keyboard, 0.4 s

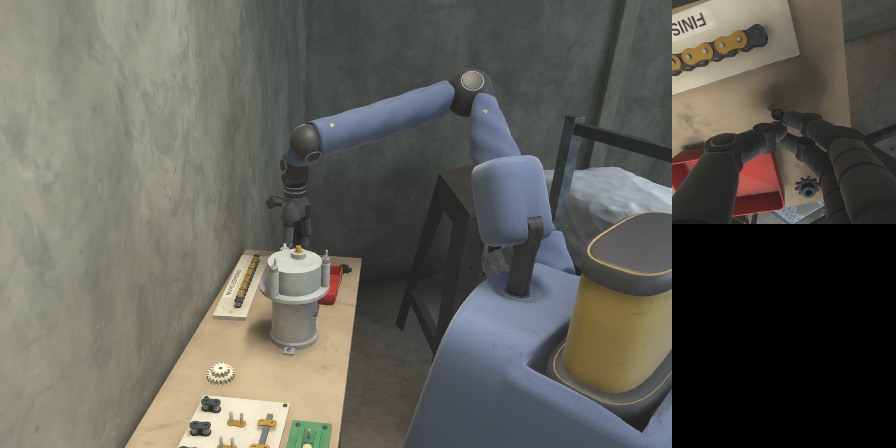R -93 650 1355, 0 100 0, 39 0 92, 0, tips 0 -8 176, 15 9 178, -15 5 176. Base. Camera 695, 1 38 93, 100 -4 0

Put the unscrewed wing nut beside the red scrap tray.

> f16 thumb 0 -8 3 index 0 9 3 middle 0 5 2
